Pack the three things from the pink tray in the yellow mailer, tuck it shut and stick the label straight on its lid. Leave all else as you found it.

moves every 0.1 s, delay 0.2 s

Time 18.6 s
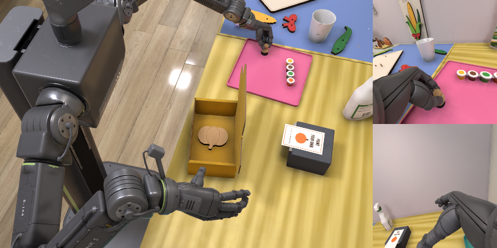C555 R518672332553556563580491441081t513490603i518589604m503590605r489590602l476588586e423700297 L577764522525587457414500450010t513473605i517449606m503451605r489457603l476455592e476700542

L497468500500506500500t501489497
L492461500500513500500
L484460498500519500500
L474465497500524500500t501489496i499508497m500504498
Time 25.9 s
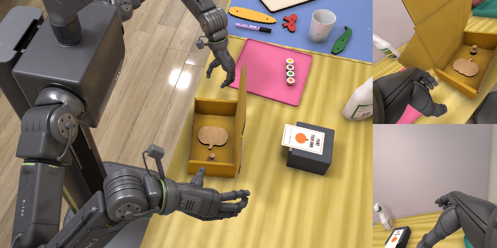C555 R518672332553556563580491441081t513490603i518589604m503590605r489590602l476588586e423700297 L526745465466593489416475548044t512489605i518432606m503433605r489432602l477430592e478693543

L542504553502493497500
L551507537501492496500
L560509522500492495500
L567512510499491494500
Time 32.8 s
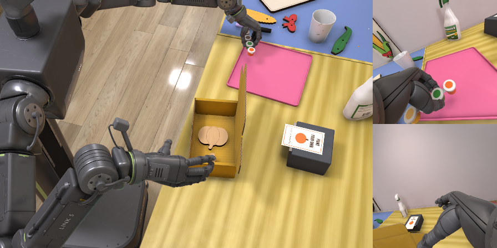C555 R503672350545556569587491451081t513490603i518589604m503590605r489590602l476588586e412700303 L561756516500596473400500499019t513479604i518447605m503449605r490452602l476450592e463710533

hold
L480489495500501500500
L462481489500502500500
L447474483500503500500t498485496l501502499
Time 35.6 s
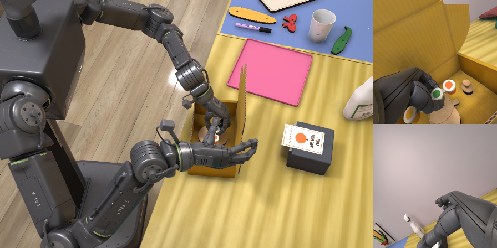C555 R529678367560516578579497439081t513490603i518589604m503590605r489590602l476588586e432721318 L524758419494596473402500521019t512479604i518447605m503449605r489452602l476450592e475720507

hold
hold
hold
hold
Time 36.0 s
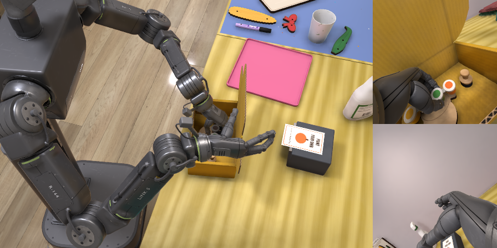C555 R538681374564501576576500436081t513490603i518589604m503590605r489590602l476588586e440731333 L524766419494596473402500521019t512479604i518447605m503449605r489452602l476450592e472725505

L499500501
hold
hold
R498498501 L499500502
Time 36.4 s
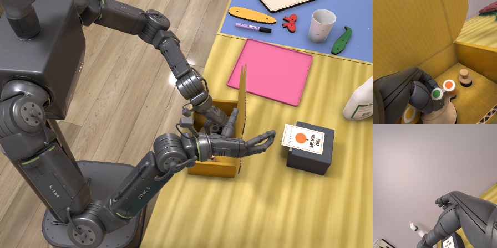C555 R539681374565500576576500435081t513490603i518589604m503590605r489590602l476588586e441732334 L524766419494596473402500521019t512479604i518447605m503449605r489452602l476450592e471725505

hold
hold
hold
hold
L499500501t499492498i500504499m500502499r500501500
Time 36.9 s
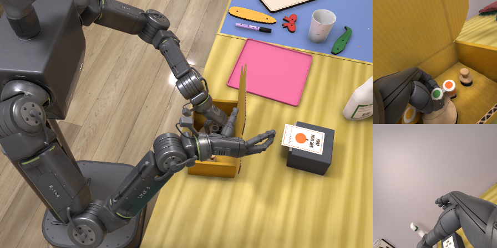C555 R538681374565500576576500435081t513490603i518589604m503590605r489590602l476588586e441732334 L524766419494596473402500521019t512479604i518447605m503449605r489452602l476450592e471725506

Lt499500500i500501500m500501500r500501500l500500501
Lt500501500i500499500m500499500r500499500l500499500
L499500500t500501500i500498500m500498500r500498500l500498500
Lt500501500i500497500m500497500r500497500l500497499
L499496500t500502500i500497500m500497500r500497500l500496500
L499478501t500507500i500491500m500490500r500491500l501491500
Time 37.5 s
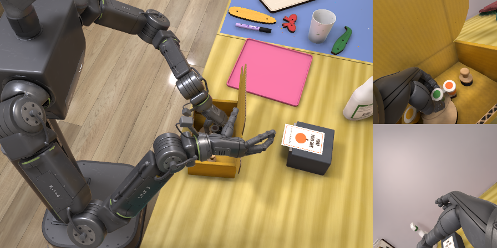C555 R538681374565500576576500435081t513490603i518589604m503590605r489590602l476588586e441732334 L524766420494596473402500521023t512482605i518446605m503448605r489451602l476449592e471726506

R499499504t500502501i500498501m500497500r500497500l500498501 L499456501t501504500m500490500r500487500l500489500
R504500521t500508501i500492501m500492500r500492500l500494503 L499440501i500494500r500488500l500490500
R508501540t500511501i500488501m500488500r500488500l500492504 L497437504499500500500l500493499e517470507
R513502556t500512500i500488500m500488500r500488500 L492449514494499502500e508471522
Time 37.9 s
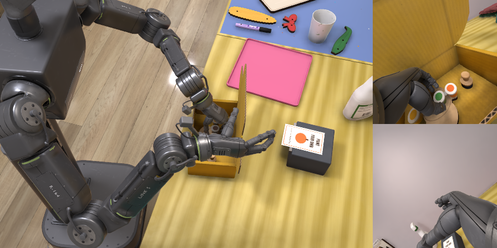C555 R539681375565500576576500435081t513491604i518588605m503588605r490588602l476586587e441732335 L524759419494596473402500521037t512487605i518437605m503437605r489440602l476438592e473722506

R514501563t500509500i500493500r500493500l500495502 L486467526488498504500e493480538
R514501566t500512500i500495500m500497500r500494500l501494502 L479483537483497505500l501500500e474495550
R514500566t500503500i500498500m500498500r500498500l501494502e525502550 L475493543479497506500t500499500e460504555
R513501566t500507500i500497500m500498500r500497500e524494540 L474499546477497506500
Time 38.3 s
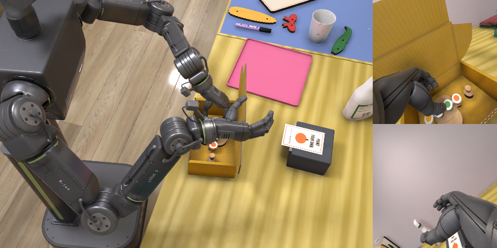C555 R543682391565500576576500435057t513505604i518574605m503575605r490575602l476578590e450735350 L521744424493594466402500520038t513487605i518436605m503436605r489435602l476433591e473716516

R513503565t501521496i500489499m500493499r500498500e524487527 L474502547477497507500
R509510563t500501500i500499500m500499500e521485517 L475505544478496506500
R504516557t500493500i500502500m500499500e517486511 L477508539480496506500
R497519540e509491502 L483514527486497504500
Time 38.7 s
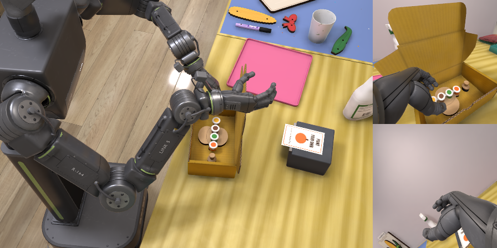C555 R547682409565500576576500435042t513515604i518569605m503572605r490572602l477573592e456734359 L515743436489584446401498517037t513486605i518436605m503436605r489435602l477433592e461716530

R491518522e501498497 L490517515
R485514508500500499500e494505494 L496514505
R480509502
R477506501500500498500
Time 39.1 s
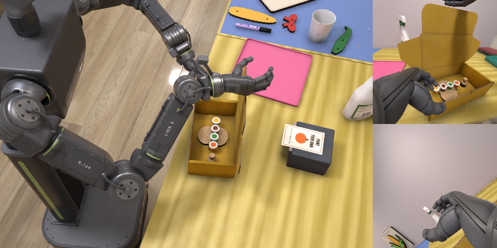C555 R548688425565500576576500435049t513509604i518571605m503571605r490571602l477573592e459731361 L509746446487572432401495514037t513486605i518436605m503436605r489435602l477433592e449713541

R476506501500500498500
R476511501500500495500l499500500
R476517501500500492500
R478524501500499490500l498500499
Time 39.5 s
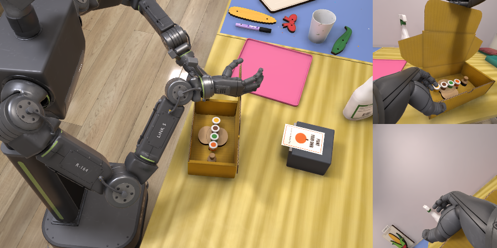C555 R542690425565499576576498435050t513509604i518571605m503571605r490571602l478573592e456734360 L509747446487572431401496514037t513486605i518436605m503436605r490435602l477433592e448714542

R480531500501499489500l496500499e465527500
R484536499502499489500e461528502 Lr498503500
R485533499502500488500l496500500e460527506
R485531499501500489500l497499500 Lr498502501
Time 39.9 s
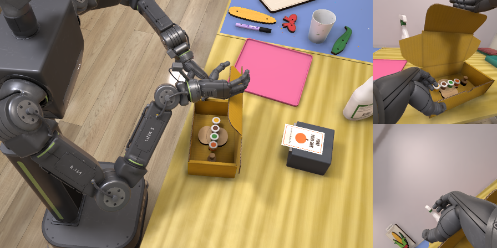C555 R534695427565496576575490435050t513508604i518571605m503571605r490571602l479572591e448740359 L508747446488572431401496514037t513486605i518436605m503436605r490433602l477433592e448714541

R486530499501500491500
R487528499501499493500 Lr498500501
R485525500l499500501 Lr497500501
R479520500
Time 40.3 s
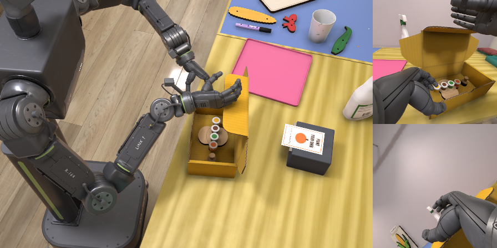C555 R529704427564488576574481435050t513508604i518571605m503571605r490571602l476571591e437748362 L509747446488572431401496514037t513486605i518436605m503436605r490435602l477433592e448714542

R472515501l500499501e469511502
R466512501l500501500e468510500
R466510502500500499500e468508499
R474507501e476506500
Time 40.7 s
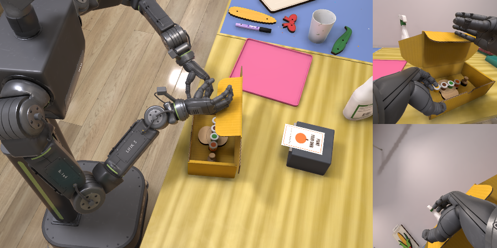C555 R522712427563486576573479435050t513508604i518571605m503571605r490571602l476571592e425753364 L509747446488572431401496514037t513486605i518436605m503436605r490436602l477433592e448714542

Rl500501500
hold
hold
hold
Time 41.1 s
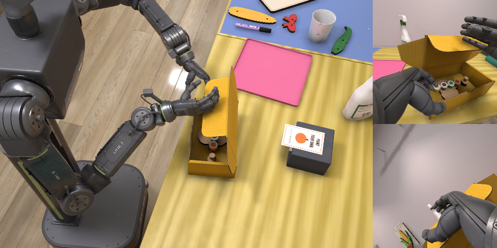C555 R514714428563486576573478436050t513508604i518571605m503571605r490571602l476573592e419754364 L509747446488572431401496514037t513486605i518436605m503436605r490435602l477433592e448714542

R505487498501500502500
R510474498501500504500 Lr498499500
R516460497501500506500l500500499e544485491
R518453497501500507500e552479490 L499501499t500497500i500503500m500503500r499503500l500503500
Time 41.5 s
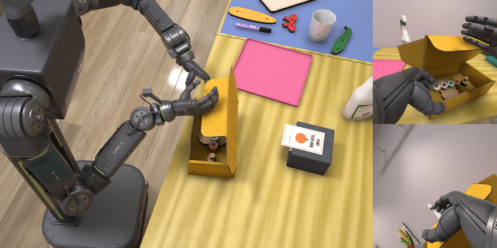C555 R515712428563486576573479435050t513508604i518571605m503571605r490571602l477574592e420754364 L509747446488572431401496514037t513486605i518436605m503436605r490435602l477433592e448714542

R519450491500499508500 L501492502498500501500i500502500m500501500r500504500l500504500
R517453483500497508500t500503500i500497500m500497500r500497500l500496500 L504482507496501501500t500491499i500504500m500502500
R513466465499493505500t500506500i500492500m500492500r500492500l500492501 L510477518489501500500t501486497i500507499m501503499r500502500
R509481447499490503500i500495500r500495500e507468434 L516477528484501499500t501485496i500508498m501505499
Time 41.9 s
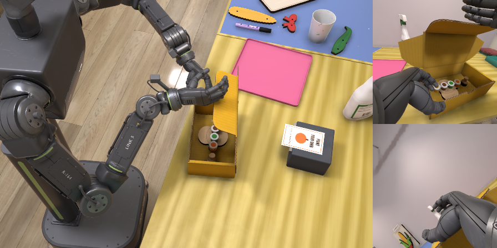C555 R521698426564490576575486435050t513508604i518571605m503571605r490571602l477573591e434749360 L509747447487571431401496514033t513483605i518438605m503437605r489438602l477437592e448713542

R506492434498488501500t500505500i500495500r500495500l500494500e489464419 L522480536479500498500t500505501i500499500m500501500
R505497428498487500500t500504500i500496500m500496500r500496500l500496500e479457415 L526482540477499497500t499510502
R505500426498487500500t500504500r500496500e472451420 L529483542477498496500i500495501
R506500426498487500500t500504500m500499500e470445427 L530483543476498496500
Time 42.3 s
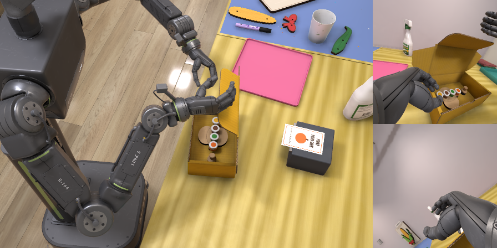C555 R525692408554494584583487446035t513515604i518563605m503563605r490563602l477564592e438736336 L515739456486556418401500517024t513478604i518441605m503440605r489439602l477437592e445705547

R506500427498487499500t501515497i500492498m500496499e470440436 L529482541476499496500
R506500427498487499500t500502500i500498500m500499500 L528482538475500496500
R506503430498487499500t499497500i500501500 L530483527475500496500
R506507433499487500500t499493502i500504501 L533483513475500496500
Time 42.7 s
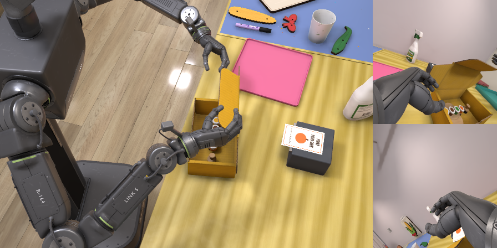C555 R526693388543496590589486457021t513524603i518557604m503560605r490561602l477563592e431723319 L524734468489537408401506515029t512482604i518440605m503440605r489439602l477437592e441711547

R506519445499487500500t500496501m500501500 L536484497475500497500e524544455
R506533459498487500500 L537485487477500497500
R506549477498487500500 L528490486483500498500
R506560491498487500500 L515494490
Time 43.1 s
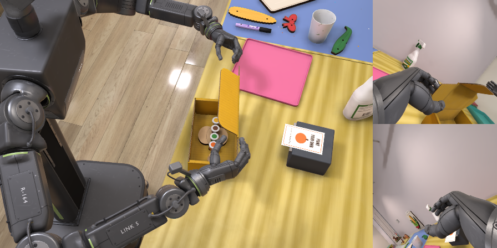C555 R528698367527497596595485472030t513518605i518560605m503560605r490561602l477563592e425702306 L537727471489508401402514512029t512482604i518440605m503439605r489439602l477437592e446727533

R505567500498487500500
R504566503497487500500
R502549504
hold
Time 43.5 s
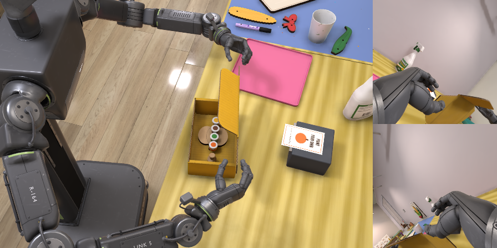C555 R530715365515498599598485485030t513518605i518561605m503561605r490561602l477563592e429705309 L541725468489500401402516511029t512482604i518440605m503439605r489439602l477437592e450730528

R500511502499498500500
hold
hold
R499499500
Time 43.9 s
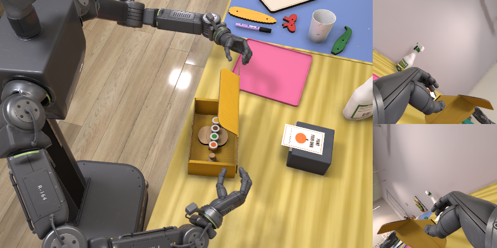C555 R531725365509500600598484491030t513518605i518561605m503561605r490561602l477563592e434710312 L541725468489500401402516511029t512482604i518440605m503439605r489439602l477437592e450730528

hold
hold
L499499500
R499499499 L499498499
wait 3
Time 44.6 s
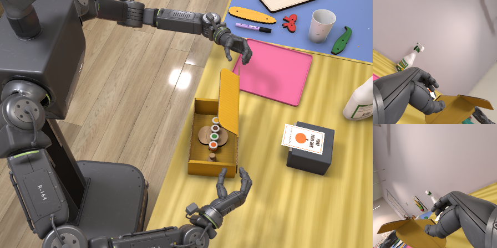C555 R531725365509500600598484491030t513518605i518561605m503561605r490561602l477563592e434710313 L541725468489500401402516511029t512482604i518440605m503439605r489439602l477437592e450730528

hold
R504498514501500504500t500502500i500499500r500497500l500497500 L502499485500500504500t500499500r500503500l500503500
R508498528501500507500t500510498i500495499m500498500r500494500l500494500 L504499470501500508500t500495499i500502500m500501500r500506500l500505500
R509498539501500507500t500503500i500498500r500498500l500498500 L503499460t500498500r500502500l500502500
R507499542t500504500i500495500m500496500r500496500l500496500 L500499457t500496500i500504500m500504500r500504500l500504500
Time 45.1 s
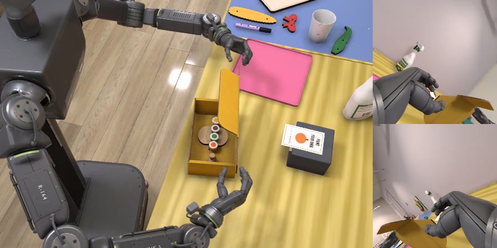C555 R531725367509500600599486491029t513519605i518560605m503561605r490559602l477561592e434710313 L541725466489500401402514511029t513481604i518440605m503439605r489440602l477439592e450730528

R505499542m500496500 L497499458500500502500i500504500m500504500r500503500
R503499541m500496500 L495498459t500497500i500504500m500504500
R504498536t501513496i500493498m500497499 L498498464t500499500i500501500m500499500e510501488
R505499529t500501500i500499500m500499500 L500498471t501494499i500503499m500501500e510500489
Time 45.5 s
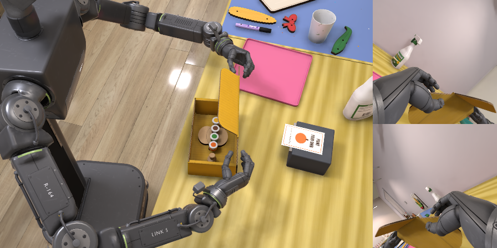C555 R535724381509500600599491491018t513524604i518554605m503556605r490555602l477556592e439712316 L542725451489500401401508511020t513477604i518445605m503444605r489445602l477444592e454731524

R504499519500504500500t500507498i500496499m500498500 L501499482500496500500t500501500i499500500m500499500e505501494
R501499510500508500500t501515494i500492497m500495498 L499499490499492500500t500496499i500503500m500502500e498503499
R498499504501511500500t499495501i500502500m500500501 L497499496499489500500t499501501i500500501
R496499503501513500500t499490503i500505502m500501501 L495499498499487500500t500498500i500501500m500501500
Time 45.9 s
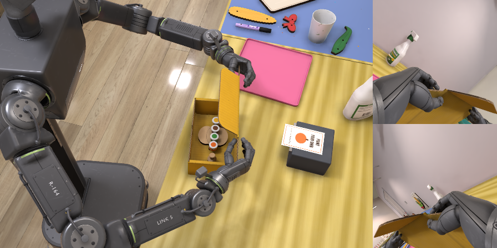C555 R536724388511500599599491490008t513531603i518550604m504553605r490554602l477556592e442714319 L542725444491500400401508509017t513474604i517446605m503444605r489446602l477444592e456731521

R496499504502517500500t499487503i500506502 L495500498498483500500t501493499i500503499m500502500
R496499504502521500500i500504501m500503500r500502500l500502500 L495500499497479500500t500503500i500498500m500499500r500498500l500498500
R496499503503521500500t500497500 L495500499497479500500
R496500501503519500500 L495499499497481500500
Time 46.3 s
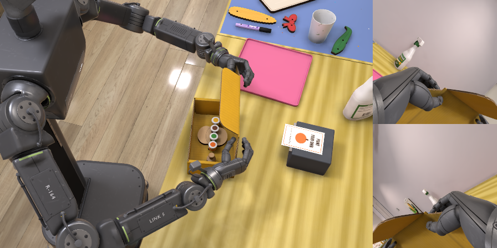C555 R536724389528499596596492472018t512523605i518554605m503554605r490555602l477556592e435723321 L542725444509499400401508491012t513471604i518448605m503446605r489445602l477444592e452731525

R497500500503517500500t500501500 L496499498497483500500
R497500500502516499500t500498500i500503500m500503500r500502500l500503500 L496500498498485500500t500504500i500497500m500498500r500497500l500498500
R495501503501514499500 L494500497499487500500
R492501505500511500500r500502500 L491501495501490500500i500497500m500498500l500498500
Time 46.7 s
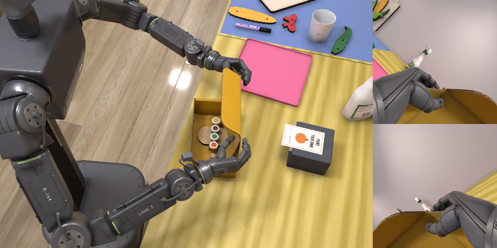C555 R536724389546498589588492454021t512522604i518556606m503556605r490557602l477558592e428736330 L542725444529497404405508471021t512477604i518444605m503444605r489443602l477442592e451729528

R490502508498509500500t500497500i500503500m500503500r500504500l500503500 L488502492502492499500t500503500i500496500m500497500r500497500l500496500
R489502510497508500500m500502500r500503500l500502500e489517521 L487502490503493499500m500497500
R489502512496508500500t501495500i500504500m500504500r500505500l500504500 L488502489503492499500t500505500i500496500m500495500r500496500l500495500
R491502512496508500500t501498500i500502500m500502500r500502500l500502500 L489502488504492499500t500503500i500498500m500497500l500498500
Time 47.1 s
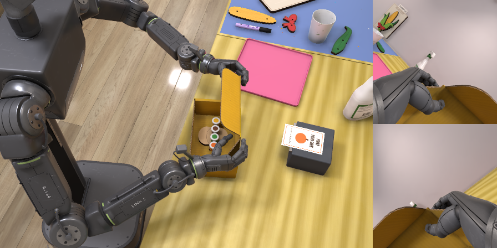C555 R534725390555499584583491446027t512520604i518559606m503560605r490560602l477562592e424742336 L540725443537499407408509463027t512481604i518440605m503441605r489440602l477438592e452727529

R494501512496511499500t500495500i500505500m500505500r500505500l500505500 L492502488504489499500t500505500i500496500m500495500r500495500l500496500
R498500512497514498500t500498500i500502500m500502500r500502500l500502500 L495501489504487499500t500503500m500498500r500497500l500498500
R501500512498517497500t500494500i500506499m500505500r500506499l500505500 L499501489502483498500t500505500i500495500m500495500r500495500l500495500
R502501512498520496500t500497500i500502499m500502500r500503499l500502500 L500502488501481496500t500503500m500498500r500498500l500497500
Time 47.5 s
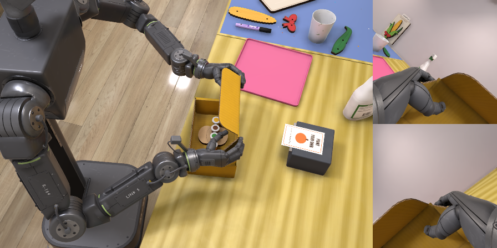C555 R532726393562503578578488438037t513515604i518565606m503565605r490565602l477566592e421747343 L537726440546502411412512454037t512485604i518435605m503436605r489435602l477434592e452728528

R502502511499522496500t500494500i500505499m500506500r500506499l501503500 L499503487501479495500t500505500i500495499m500495500r500496500l500495500
R500503511499521495500m500503500r500505500l501502500e486512586 L498504488500479495500l500496500
R499503509499516497500i500502500r500503500l501503500e493505552 L498503491500484496500i500499500
Ri500499501r500499501l501503500e501500509
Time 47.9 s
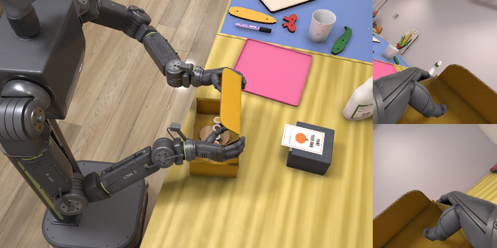C555 R533726396577502563563484424048t512510605i518573604m503570605r489572601l477571592e418755364 L538727437563502423424516438048t512490604i518427605m503431605r489430602l477428592e454733521

R500501503500504499500e510497475 Li500503501
Ri499495501r500497500e516493455
R498501502500501499500t500497500i499496501m500503500r500499500l500501500e517490451 L498501497500498499500t500503500i500503501m500497500r500497500l501501500
R492505504500505498500e508494470 L491505496500495498500
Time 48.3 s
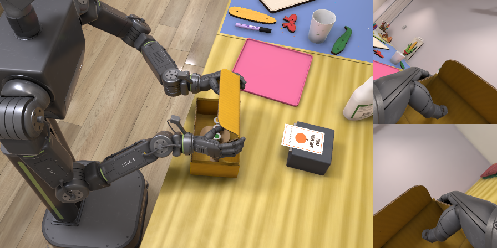C555 R533727397584501554554482417052t512508604i518576605m503571605r489573602l477575592e417756373 L538727436572500430431518430052t512491604i518424605m503430605r489429602l477426592e453738514

R485510506499509497500t500496500i500497501m500504500r500502500l499501500e495500495 L484510496501491497500t500504500m500497500r500497500l500499500
R481513507497511497500m500502500r500502500 L480514496502489497500m500498500r500498500l500499500
R480515507496509498500t500497500i499497500m500503500r500503500l500502499 L479516497503490498500t501503500i499503500m500497500r500497500
R481517506494506499500m500502500r500502500 L481517496505494498500
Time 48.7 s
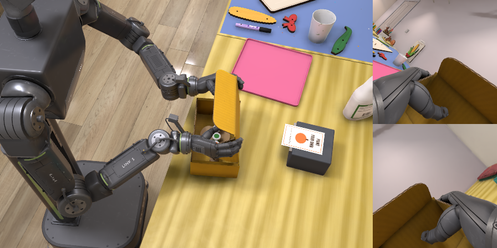C555 R531729398588499548546480414059t512504605i518577605m503574605r490575602l477576591e418754364 L534729436577499436437520425058t512495604i519423605m503426605r489425602l478424591e451741511

R484518506493502500500t500497500i499497500m500503500r499503500l500503499 L484518495507497499500t500503500i498503501m500497500r500498500l499499500
R487516507491498502500i499498501l500502499 L486517495509501500500i498503501r500499500l499499499
R488515507490494503500t500497500i499499501m500503500r499502500l499505498 L487515494511506501500t500502500l499498499
R487515505489489503500t500497500i499498501m500503500 L486515496512512502500t500503500i498504501m500497500r499499500l499496498
